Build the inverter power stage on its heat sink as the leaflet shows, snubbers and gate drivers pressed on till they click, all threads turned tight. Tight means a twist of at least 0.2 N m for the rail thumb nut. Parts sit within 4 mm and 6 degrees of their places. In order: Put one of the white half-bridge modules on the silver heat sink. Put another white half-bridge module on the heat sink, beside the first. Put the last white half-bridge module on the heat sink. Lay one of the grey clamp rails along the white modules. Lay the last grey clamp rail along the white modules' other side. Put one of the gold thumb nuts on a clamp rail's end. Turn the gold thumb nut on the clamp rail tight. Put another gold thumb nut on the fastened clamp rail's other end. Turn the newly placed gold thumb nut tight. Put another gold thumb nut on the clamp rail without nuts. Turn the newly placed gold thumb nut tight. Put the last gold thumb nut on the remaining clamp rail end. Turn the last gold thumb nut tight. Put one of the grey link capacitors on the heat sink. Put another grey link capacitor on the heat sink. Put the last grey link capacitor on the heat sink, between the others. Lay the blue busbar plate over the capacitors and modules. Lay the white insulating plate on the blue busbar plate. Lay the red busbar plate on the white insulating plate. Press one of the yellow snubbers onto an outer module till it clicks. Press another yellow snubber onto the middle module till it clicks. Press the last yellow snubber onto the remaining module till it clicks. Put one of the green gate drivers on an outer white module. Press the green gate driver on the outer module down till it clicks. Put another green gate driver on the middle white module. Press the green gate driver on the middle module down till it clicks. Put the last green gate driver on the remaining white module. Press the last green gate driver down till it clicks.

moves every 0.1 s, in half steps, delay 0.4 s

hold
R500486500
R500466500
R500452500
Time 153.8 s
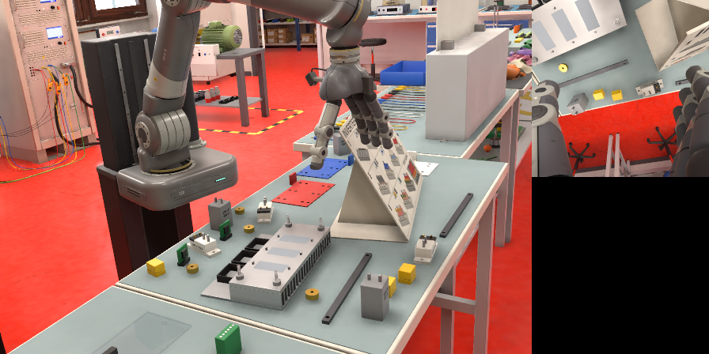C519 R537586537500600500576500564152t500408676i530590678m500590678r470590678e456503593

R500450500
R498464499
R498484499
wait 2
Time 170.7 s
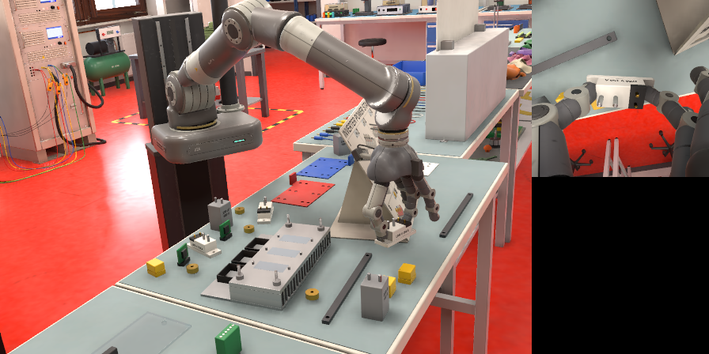C519 R551624523501600500585500552055t500460675i530595676m500538678r470596676e487521591

R391494552502566501500
R402504564502560501500
R417512567501552503500
R442524555501536503500
R468532537502520501500
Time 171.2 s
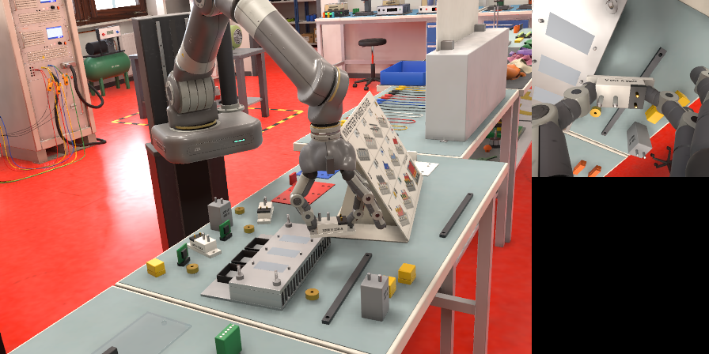C519 R519620529501600500599499486055t500460675i530595676m500538678r470596676e471501600

R487522515
R498506503502502501500
hold
hold
hold
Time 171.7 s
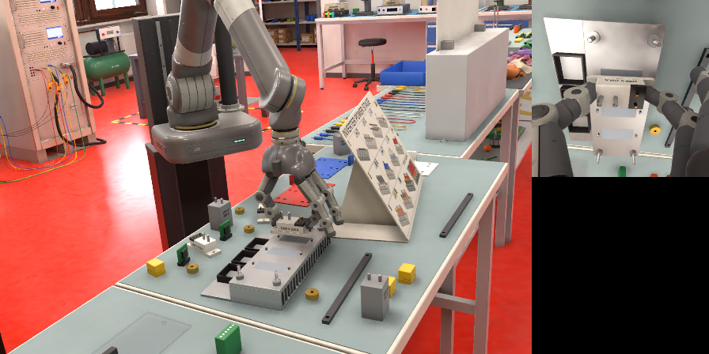C519 R505626541501600500590499457055t500460675i530595676m500538678r470596676e467494608

hold
R500500500
R502502501
R504504501502498501500
R504506501503498499500
R503508499
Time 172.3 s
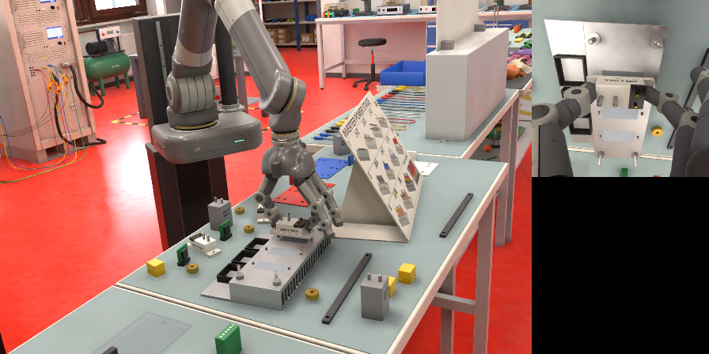C519 R505626541500600500590500457055t500460675i530595676m500538678r470596676e467494608

R500506500
R500506500
R500506500
R500508500
R500508500
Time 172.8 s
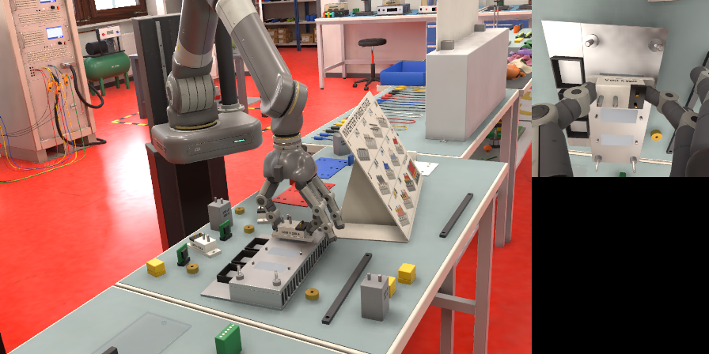C519 R506628541501600501591500458055t500460675i530595676m500538678r470596676e468495606

hold
hold
R500504500t500519496m500471492r500499500
Rt500507499m500490498
Rt500499500m500501500r500501500
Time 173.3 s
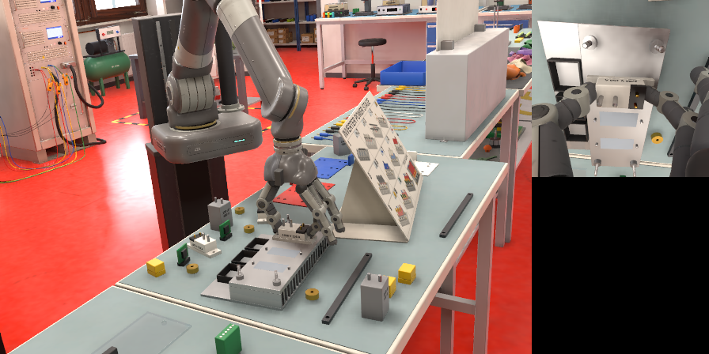C519 R506630542501600501591500457055t500460675i530595676m500538678r470596676e468496605

Rt500498500m500502500r500501500
Rt500497500m500502500
Rt500496500m500503500
Rt500496500i500514493m500504500r500514492
Ri500520489m500505501r500517490
Ri500520488m500505501r500516490
Ri500516489m500505501r500515489
Ri500511491m500505501r500512491
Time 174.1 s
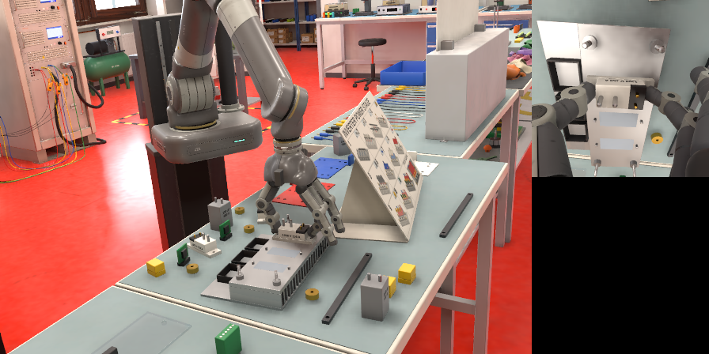C519 R506630542501600501591500458063t500455676i530598675m500542677r470599675e468496605

Rm500505501r500509493
R500496500i500504497
R500476500m500505501
R499452504499502502500t500498500m500503500
R493438529496516502500m500500499
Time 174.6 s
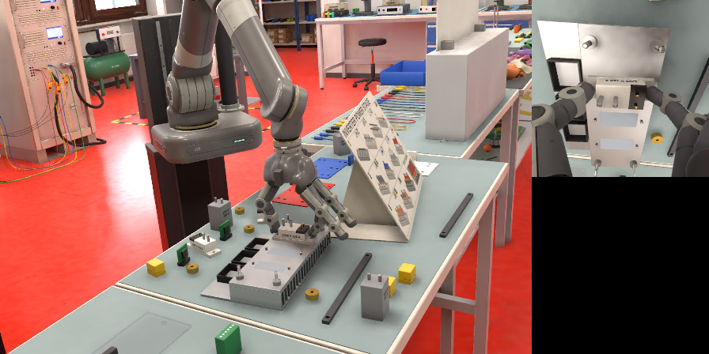C519 R506630542501600501591500458067t500454676i530622659m500544678r470623658e468496605

R484440557495534504500m500499499
R479460582493548507500
R475484599491556511500m500499500
R474500603491560511500
R474506603492562512500
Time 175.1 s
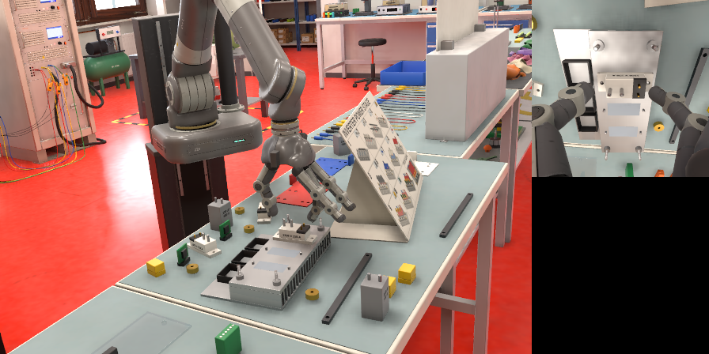C519 R504618548499600498584500446072t500452676i530625657m500547678r470624658e465488616

R471512604496562514500
R473520605497562515500
R474526603497562515500
R473532598497560515500
R479536582501550513500
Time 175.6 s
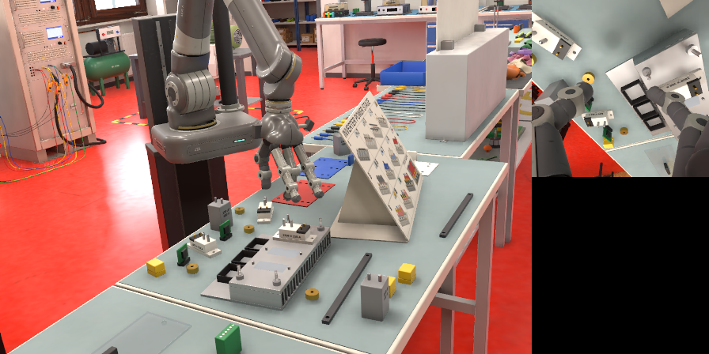C519 R496617576487599494541500409071t500452676i530625657m500547678r470624658e463480637

R485538558502534508500
R492530530502520504500
R497514512502508501500
hold
hold
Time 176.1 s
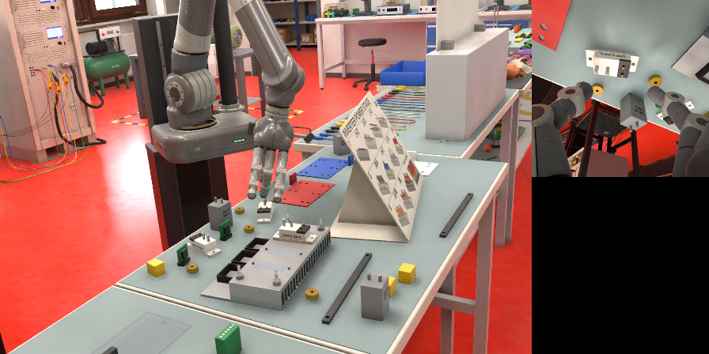C519 R490626600474597501492499400071t500452676i530625657m500546678r470624658e467480641

hold
hold
hold
R501500498
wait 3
R498530499m500499500
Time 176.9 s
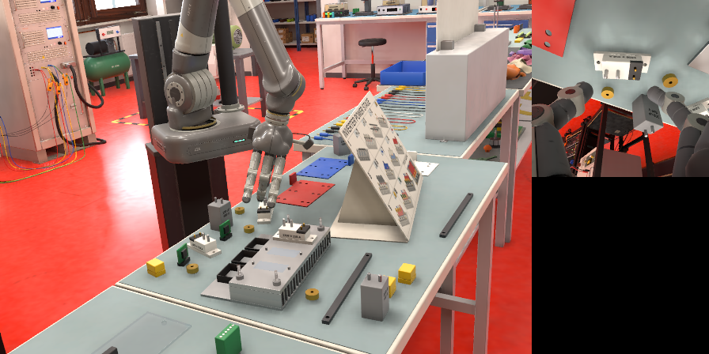C519 R490628601474596503489500401071t500452676i530625657m500546678r470624658e468481640

R499558497
R501562498502502501500
R500550500
R499528502498500499500
hold
Rt500504500m500496500
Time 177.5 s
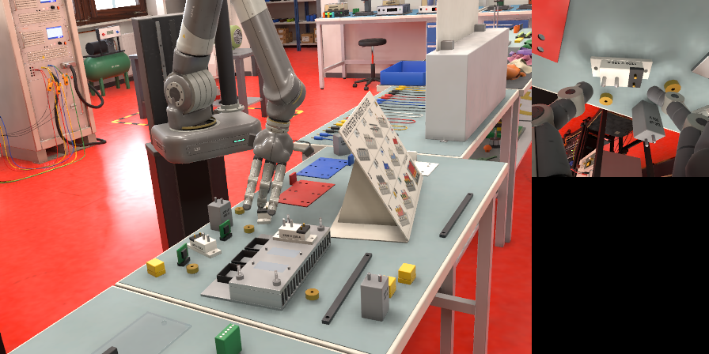C519 R490636601473596503489500401071t500452676i530625657m500546678r470624658e476485634

Rt500505500
Rm500495500
Rt500505500m500495500
Rt500505500
Rt500505500m500496500
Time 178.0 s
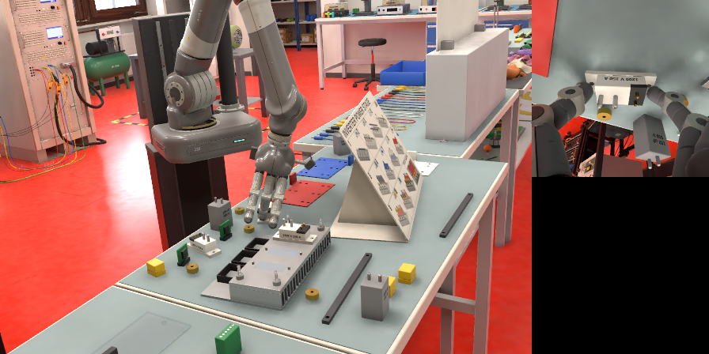C519 R490641601473596503488500401068t500453676i530625657m500545678r470624658e479486632

Rt500503500m500495500
Rt500512498i500496504m500480496r500497502
Rt500521495i500493506m500467491r500494505
Rt500525493i500493506m500463488r500491507
Rt500527493i500492506m500463488r500493505
Ri500492506r500495503
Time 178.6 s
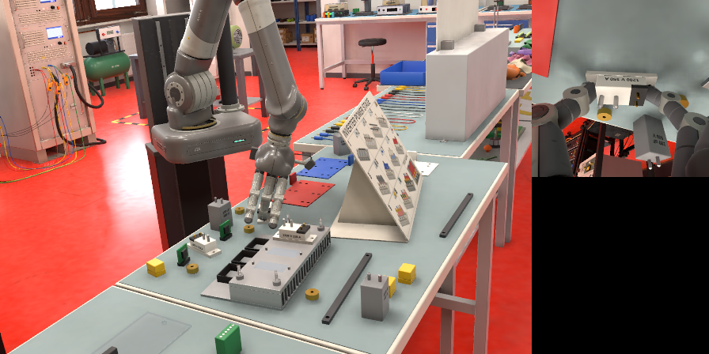C519 R490642601473596503488500401058t500458676i530624657m500540678r470624658e479486632

Ri500492506r500499501
Ri500492505r500501499
Ri500493505
R500496500
R499474497500498500500i500496502
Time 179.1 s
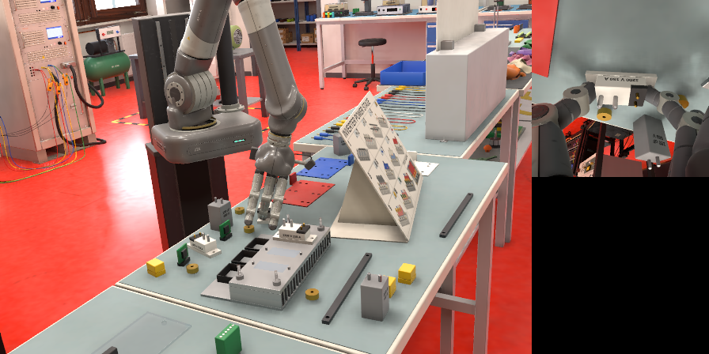C519 R490642601473596503488500401057t500459676i530613667m500539677r470606671e479486632

R499446490500496500500i500501499
R505422467500486500500
R507412442500472500500i500498501
R512420417500460500500
R513436398499452502500
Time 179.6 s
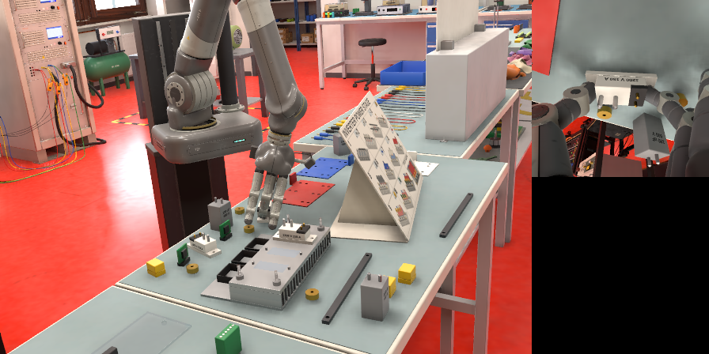C519 R490638601473596503489500401057t500459676i530604673m500539677r470603674e474484635

R514452386501446503500i500497501
R514466382501442503500
R514478382500442500500i500497501
R515488380498442499500i500496502
R515500377498440499500i500495502
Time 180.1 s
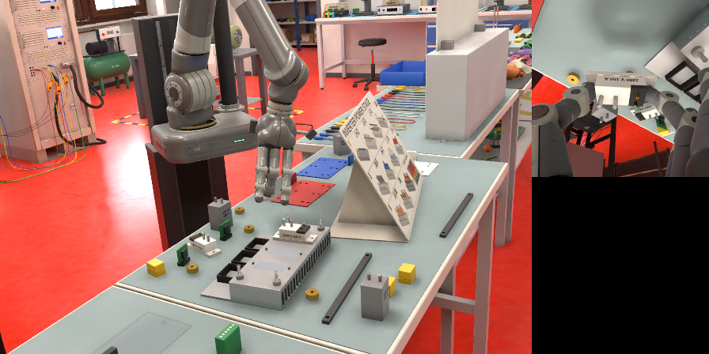C519 R492617580474596494524500403057t500459676i530602673m500539677r470602674e466481637

R514514379498440499500
R513532388498446499500
R513548402498454499500
R509556436497468498500
R504554469497484498500
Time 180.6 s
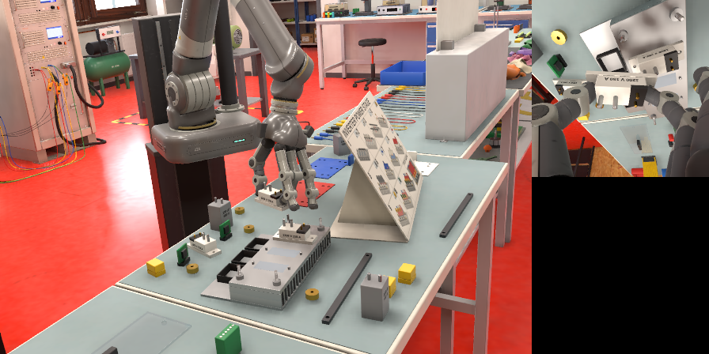C519 R497614546481597482572501431057t500459676i530596676m500539677r470602674e469487622

R503532492
R502510501498498499500
hold
hold
hold
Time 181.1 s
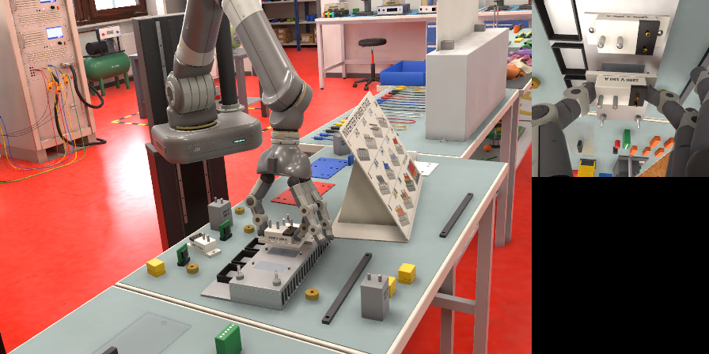C519 R499627527488597477590501456057t500459676i530595676m500539677r470602674e472495608

R501502498
R501506498500502500500
R500508500
R500506500
R499506502
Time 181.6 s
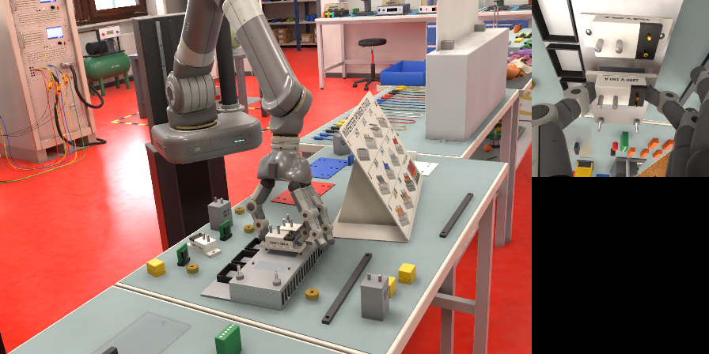C519 R499627527488596476590500457057t500459676i530595676m500539677r470602674e472495609

R499508502
R500508500
R500506500
hold
R500502500
